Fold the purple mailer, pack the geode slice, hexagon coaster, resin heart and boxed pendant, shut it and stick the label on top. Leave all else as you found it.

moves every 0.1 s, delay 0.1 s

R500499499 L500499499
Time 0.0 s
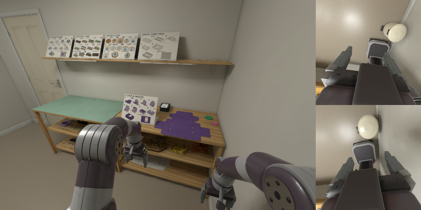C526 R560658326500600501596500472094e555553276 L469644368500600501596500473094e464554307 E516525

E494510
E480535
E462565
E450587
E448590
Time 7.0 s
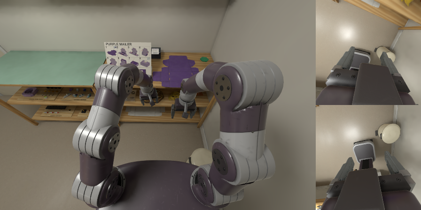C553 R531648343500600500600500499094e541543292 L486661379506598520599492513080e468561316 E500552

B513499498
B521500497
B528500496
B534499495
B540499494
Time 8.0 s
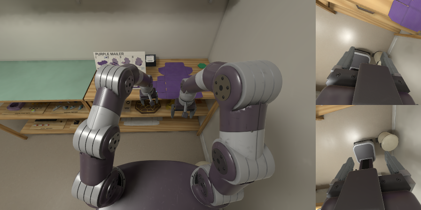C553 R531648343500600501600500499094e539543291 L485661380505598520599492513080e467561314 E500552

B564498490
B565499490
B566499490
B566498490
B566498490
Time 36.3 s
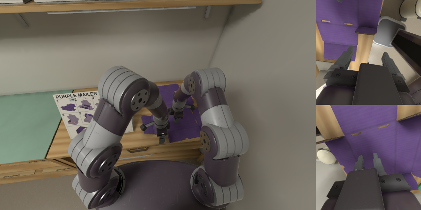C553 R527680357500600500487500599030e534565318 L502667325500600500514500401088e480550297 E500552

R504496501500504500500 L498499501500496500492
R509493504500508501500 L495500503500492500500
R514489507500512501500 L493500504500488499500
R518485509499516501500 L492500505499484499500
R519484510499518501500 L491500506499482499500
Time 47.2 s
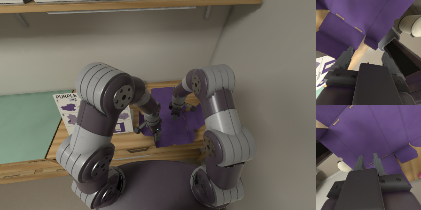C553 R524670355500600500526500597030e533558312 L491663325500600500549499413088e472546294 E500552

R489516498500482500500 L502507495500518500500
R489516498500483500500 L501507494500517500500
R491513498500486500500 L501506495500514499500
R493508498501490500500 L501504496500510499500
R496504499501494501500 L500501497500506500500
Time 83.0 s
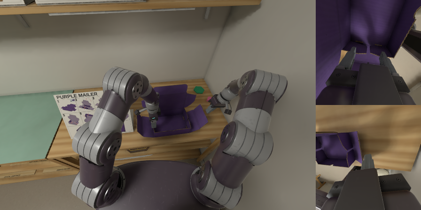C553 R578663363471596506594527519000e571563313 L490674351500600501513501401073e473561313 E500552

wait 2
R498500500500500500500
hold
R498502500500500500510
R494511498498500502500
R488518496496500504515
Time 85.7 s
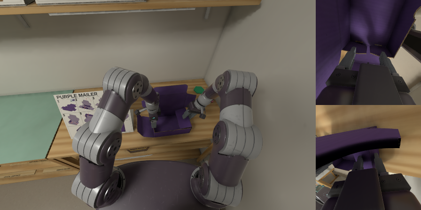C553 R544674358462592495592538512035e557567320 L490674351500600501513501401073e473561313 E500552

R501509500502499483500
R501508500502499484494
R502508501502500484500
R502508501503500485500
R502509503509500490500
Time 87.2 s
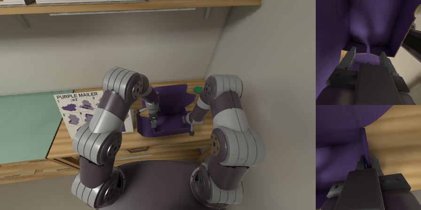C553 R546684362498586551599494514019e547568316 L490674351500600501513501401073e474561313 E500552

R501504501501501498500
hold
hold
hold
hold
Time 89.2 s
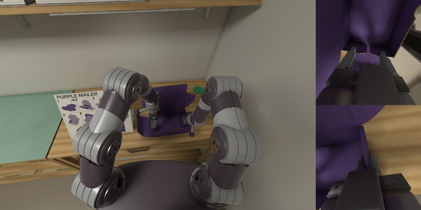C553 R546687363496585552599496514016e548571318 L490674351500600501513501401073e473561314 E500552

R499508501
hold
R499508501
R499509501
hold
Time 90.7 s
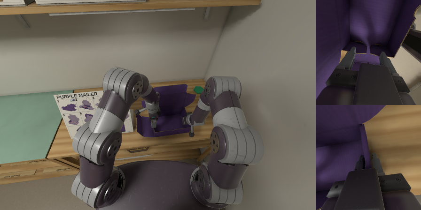C553 R546688362496586552599496515025e547571318 L490674351500600500513500401073e473561314 E500552

R500502501 L499507500
hold
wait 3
R500500501502501500500
R501499501502501501500
R501501501
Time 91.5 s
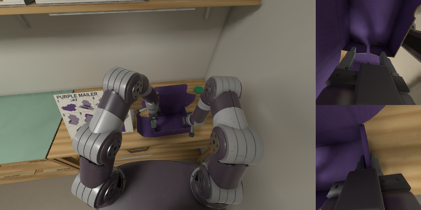C553 R546687362496586551599497514020e548571318 L490674351500600500513500401073e473561313 E500552

R501503501
R500506501501500500497
R500508501
R500509501501500500509
hold
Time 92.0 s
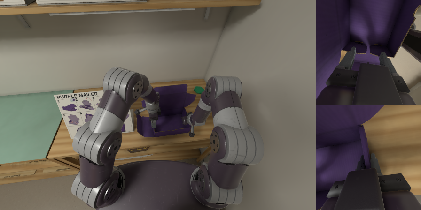C553 R546687363495585552599498513017e548571318 L491674351500600500513500401073e474561314 E500552

R500510501
hold
hold
R500509501502500500497
R500509502503500500496
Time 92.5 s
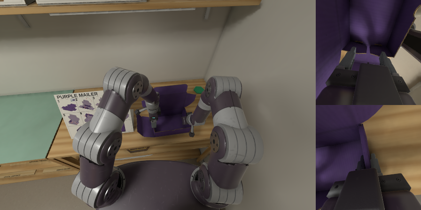C553 R546688362495586551599497513018e548571319 L491674352500600500513500401073e474561314 E500552

R500509502503500500490
hold
hold
R499509501503500498503
hold
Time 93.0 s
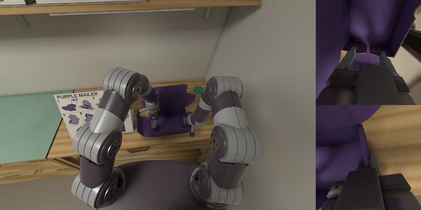C553 R546688362494586551599499513015e549571319 L491674352500600500513500401073e474561314 E500552

hold
R499500501500500500500 L500500501500500500500
hold
R500501503 L499501501
hold
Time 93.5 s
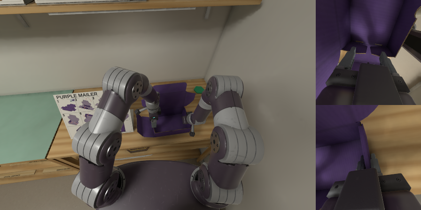C553 R546687361494587549599499514017e549570317 L491673351500600501513501401074e474560312 E500552

hold
R501507501504501500500 L499507499498500500500
R502511501505501499500 L499511498
R502512499 L498511499498500500500
hold
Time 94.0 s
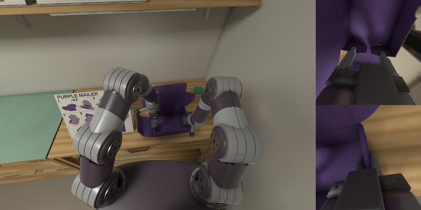C553 R547688363495585552599497514018e549572319 L491673352500600500513500401072e474561314 E500552

L499511499
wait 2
R501509500
R501507501 L499511500
R501505501
R501504501 L500511500498500499497
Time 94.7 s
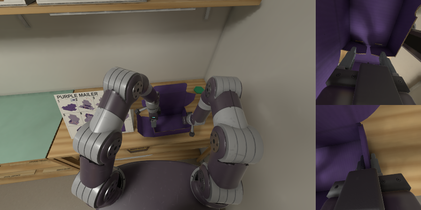C553 R547688363495586551599497513018e549571319 L490673352500600500513500401072e474561314 E500552

R501504501
L500510500498500500497
L501510500
L501510500498500499495
hold
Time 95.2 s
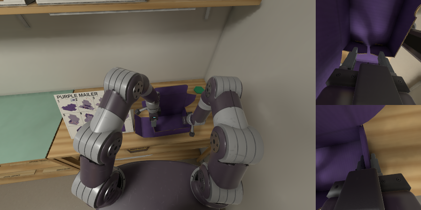C553 R547687363495586552599497514018e549571318 L491674352500600500513500401059e474562314 E500552

L501509498
R501506501
R501507501 L501510499
R501509501
R501510501
R501511500
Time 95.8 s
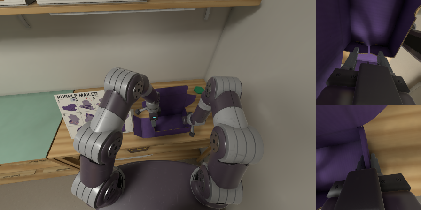C553 R547688363495585552599497514018e549571319 L491674352500600500513500401058e474562315 E500552

R501512500
hold
R501512501
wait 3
R501508501504500498500
R502504501504499497500
R502501501
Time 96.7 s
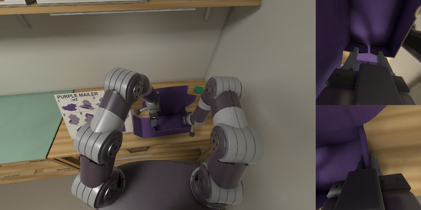C553 R547688363496586551599496514018e549571319 L491674352500600500513500401058e474562315 E500552

R503499501504500499491
hold
R502500501503500499500 L501510498
hold
hold
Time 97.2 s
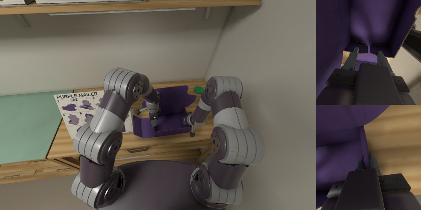C553 R547687362496585552599495515015e548571317 L491674352500600500513500401058e474562314 E500552

hold
R501501502
R501502502
R501504502
R501506502
R501508502
R501510502
R501512502
hold
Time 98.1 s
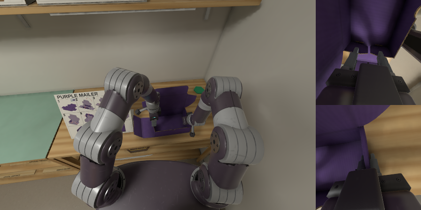C553 R547687363497585553599495515015e549571318 L491674353500600501513501401058e474562315 E500552

R500512502
R500512501
hold
hold
R501509501 L501503498
R501507500 L501495498
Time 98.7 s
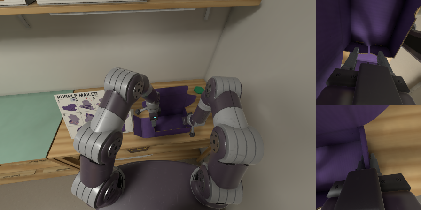C553 R547687363496585553599495515015e549572319 L491674352500600501513501401058e474562315 E500552

R501506500 L501486499
L500479500
L500485499
hold
hold
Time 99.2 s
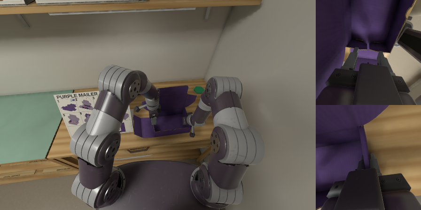C553 R547687362496585553599495515015e549571318 L491667351501600498513498401059e473558311 E500552

hold
hold
hold
hold
hold
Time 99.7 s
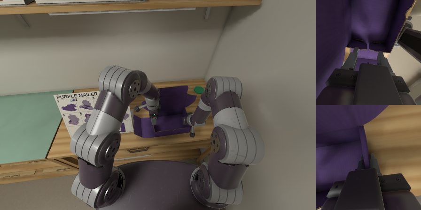C553 R547687362496585553599495515015e549571317 L491667351501600498513498401059e473558311 E500552

hold
hold
L489505497501499501476
L478511494502497501500
L480520494
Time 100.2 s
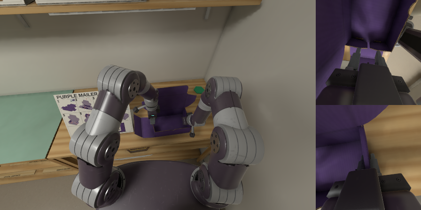C553 R547687362496585553599495515015e548571317 L488669351500600499514499401034e472558311 E500552

L488527497
L497525499
L503519500
L511511501
L517504502
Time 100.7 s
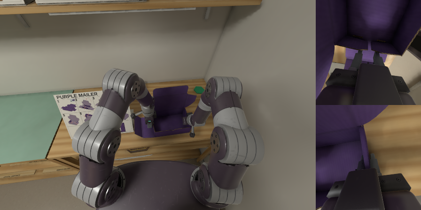C553 R547687362496585553599495515015e549571317 L485681349500600500516500401035e472564316 E500552

L517500502
L513499502
L504496501
L495492499
L491488497500497499500
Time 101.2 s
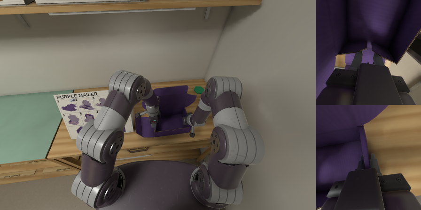C553 R547688362496585553599495515015e548571317 L490680350500600500516500401035e475566316 E500552

L492484497499494498500
L490474496498489497500
L487467495497485497465
L487469494497484497500
L488476493496483496500
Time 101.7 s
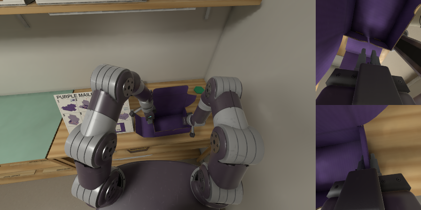C553 R547688362496585553599495515015e549571318 L484667348505600498533496406002e468557311 E500552

L490485493496483496500
L491492494496483496500
L491494494496482496500
L492494494496483496500
L492494493497483496500
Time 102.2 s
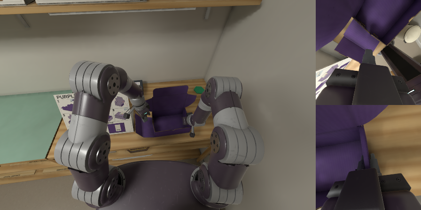C553 R547688362496585553599495515015e549571317 L479661345515599495562487422000e461551306 E500552

L492494494497483496500
L492494494496483496500
L492495494496483496500
L490496495497483496500
L488498495497483496500
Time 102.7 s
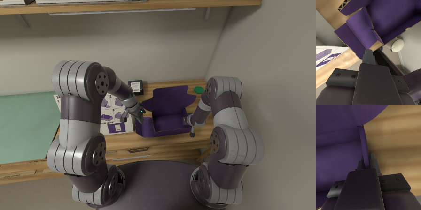C553 R547688362496585553599495515015e549571318 L474658341525597495582477447000e456548302 E500552

L485500496497483496500
L483502497496483496500
L481503497496483496500
L481504497497483496500
L482508497497483496500
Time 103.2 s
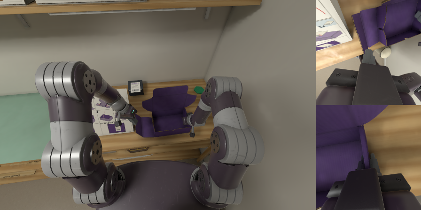C553 R547688362496585553599495515015e549571317 L464659339534594498592467478000e448548301 E500552

L482513498497483496500
L484519498497483496500
L486522498497484497500
L489518498498488498500
L493512499499492499500
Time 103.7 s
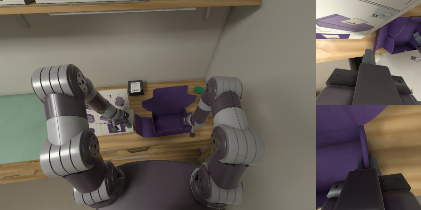C553 R547688362496585553599495515015e549571317 L455668338541591505591459509000e440553305 E500552

L497506499499496499500
hold
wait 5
L501499500
hold
hold
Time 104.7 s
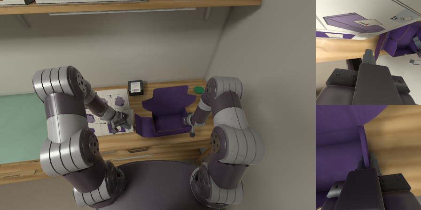C553 R547688362496585553599495515015e549571317 L454670338542591506590458514000e437555307 E500552

L510511503501500500510
L521519505501500501512
L526508504
L528491504500500500503
L531481507
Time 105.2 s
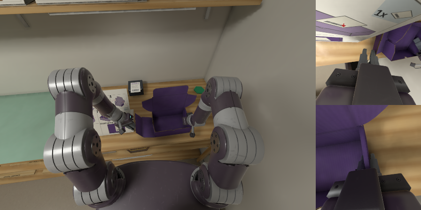C553 R547688362496585553599495515015e549571317 L463674340541591506590458514015e442558310 E500552

L532478510500500500510
L528483512
L523491512501500499515
L521500512
L520507511500500500510
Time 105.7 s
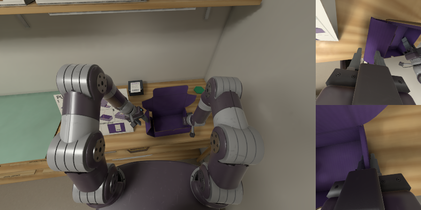C553 R547688362496585553599495515015e549571317 L478666346541591507590458514040e452553307 E500552

L517510511
L513510509
L507506504
L502502501
hold
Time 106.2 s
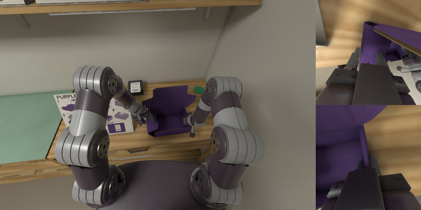C553 R547688362496585553599495515015e549571317 L484670350541591506590458514050e456558312 E500552

hold
L501504500501500494506
L502508500502500489510
L506508501502500490500
L511505502501500494500
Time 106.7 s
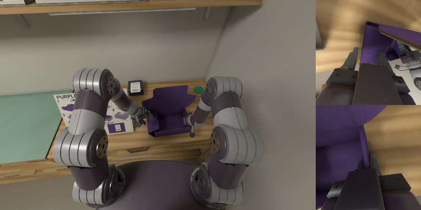C553 R547688362496585553599495515015e549571317 L485672350550586508585449513060e454561314 E500552

L515502502
L516500502500500500496
L514499501500500502500
L511500501499500504493
L507502500498500506500
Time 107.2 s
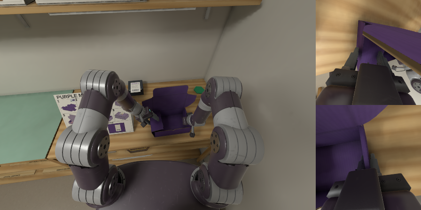C553 R547688362496585553599495515015e549571317 L492673351552585509584448512050e457563315 E500552

L503504500498500508490
L501504500499500510500
L500504499499500512493
L499506499498500514500
L499508499497500517492
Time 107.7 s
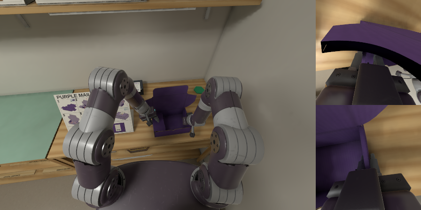C553 R547688362496585553599495515015e549571317 L493675351535593506592464514034e464561315 E500552

L499508499497500517500
L499508500497500516494
L497508499498500516500
L498508500499500514500
L498507501503500507500
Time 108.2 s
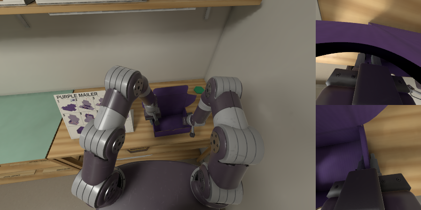C553 R547688362496585553599495515015e549571317 L492678351505600501599495515022e474562316 E500552

L499506502508500500500
L499506502510499497500
L500508502509499496500
L500508502509499496500
L499507502509499496500
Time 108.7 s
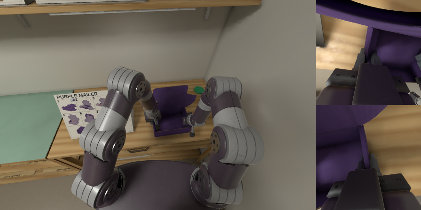C553 R547688362496585553599495515015e549571318 L492681352507598516598491515024e476562315 E500552

L500506502508499496500
L500507503507499496500
L500507503508499497503
L501507504509499497500
L501507503509498496500
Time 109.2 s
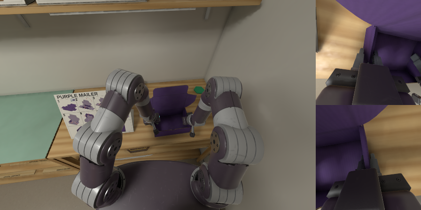C553 R547688362496585553599495515015e549571318 L493683353514594532597481515028e475563314 E500552

L501505502509498495500
L501505502507498496500
L501504502504499497490
L501504502501500499490e467535431
Re499507503 Le460546412
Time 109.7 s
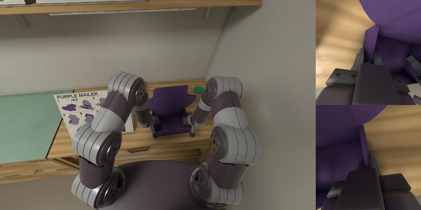C553 R547687362496585553599495514015e549571318 L492684354519588543595473515026e475566315 E500552

L501502498500500499503e467540426
Re498505506 Le479529451
hold
hold
L502500499500500501497
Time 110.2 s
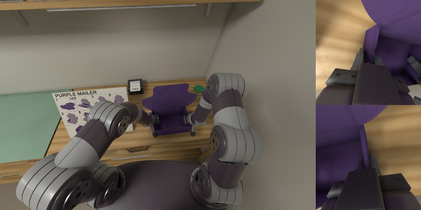C553 R547684362496585553599495515015e549568318 L492681354519588543595472514030e465574294 E500552

L501501499502499502496
L499502500506497505509e517489518
L498503502508497506492
Re499507501 L498503503506499508500e521496517
L496503502502500513490
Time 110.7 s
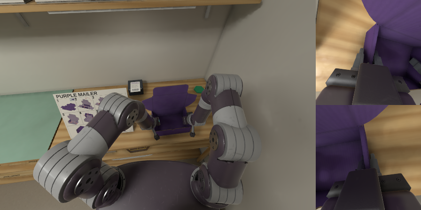C553 R547686362496585553599495515015e549570319 L492683355512585552596477515025e471572299 E500552

L495503501500500517490
L493503501500500519500
L493503501500500515500e519503509
L494503500499500508500e508505503
L495503501499500504500e502504501
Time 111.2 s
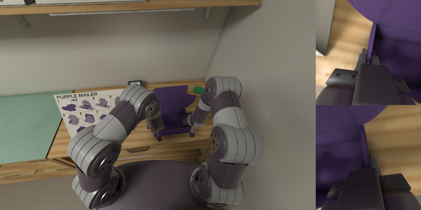C553 R547688362496585553599495514015e548572318 L490685355489585552599504515017e483571307 E500552

L496503501500500502496e501503501
Le501503502
Le502503502
L496503500500499502500
hold
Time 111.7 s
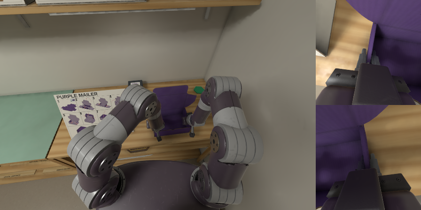C553 R547688362496585553599495514015e548571318 L490685355488585552599505514016e484571306 E500552

hold
hold
hold
hold
hold
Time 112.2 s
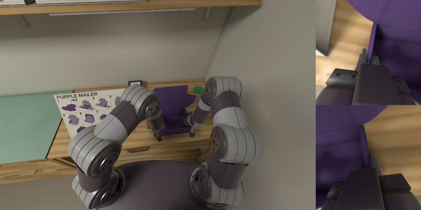C553 R547688362496585553599495514015e548571318 L490685355488585552599505515015e484571306 E500552

hold
L497503501500499501495
L498504501
L498505501
L498506501
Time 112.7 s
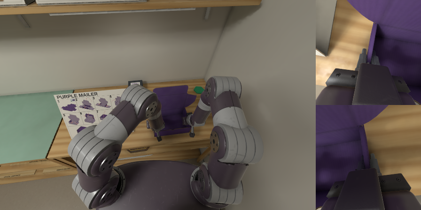C553 R547688362496585553599495514015e548571318 L490685355488585552599505515015e484571307 E500552

L498508501
L498510501
L498511501
L498512500
L498512500
